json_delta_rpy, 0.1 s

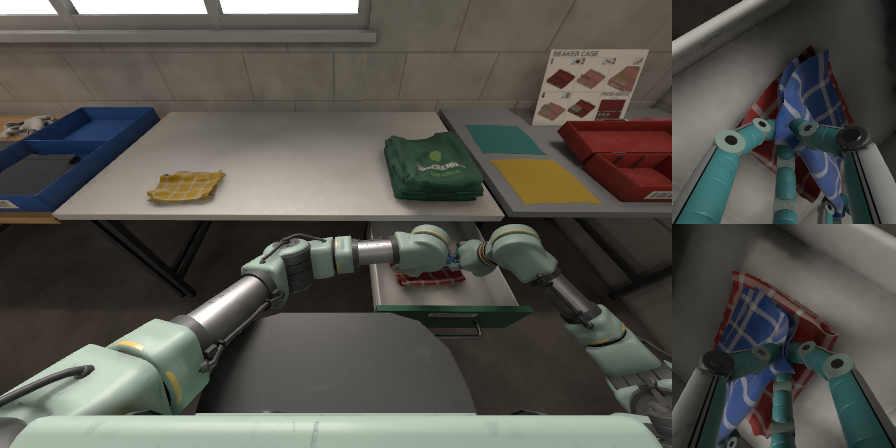R 462 -369 750, 40 0 -92, -92 0 -40, 3, tips 0 -13 146, 8 4 147, -7 2 148. L 462 -212 749, 40 -10 -91, 91 2 40, 4, tips 0 14 145, 7 -4 147, -8 -2 147. Base. Head 0 49. Camera 103 -3 1341, 66 0 -75, 0 -100 0

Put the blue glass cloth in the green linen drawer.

{"right": {"position": {"x": -3.9, "y": -0.1, "z": -2.5}, "rotation": {"roll": 0.0, "pitch": 0.8, "yaw": 0.0}, "grip": 0.21}, "left": {"position": {"x": -4.3, "y": 0.8, "z": -2.7}, "rotation": {"roll": 0.0, "pitch": 1.4, "yaw": -0.1}, "grip": 0.19}}
